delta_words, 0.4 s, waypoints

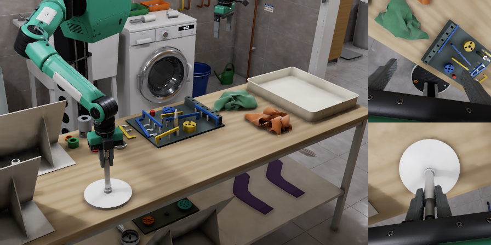R -231 878 1299, 1 100 0, 92 0 40, 19. L 197 601 1961, 0 100 0, -50 0 -87, 110. Base. Camera 1017, 2 48 88, 100 -4 0

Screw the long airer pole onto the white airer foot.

R down 6 close 19 L left 1 away 1 tipaway 0 B500500500
